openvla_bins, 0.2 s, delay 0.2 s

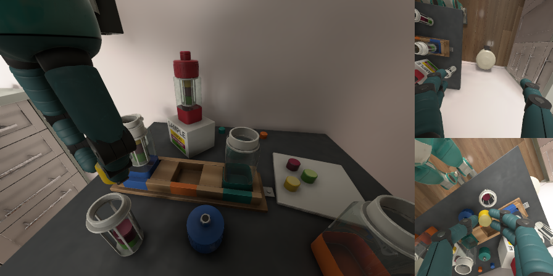R -98 22 136, 0 84 55, -78 -34 52, 18, tips 0 -18 145, 12 16 147, -12 18 146. L -399 -198 190, 0 83 55, -100 -3 5, 126, tips 0 75 145, 12 -74 147, -12 -74 147. Base. Head 4 33. Camera 255, 0 -84 -55

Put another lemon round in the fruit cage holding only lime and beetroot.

126 133 131 128 128 128 5 128 128 128 128 128 128 128 127 128 128 128 128 128 128 128 255 128 128 128 128 128 128 128 128 128 128 128 128 128 128
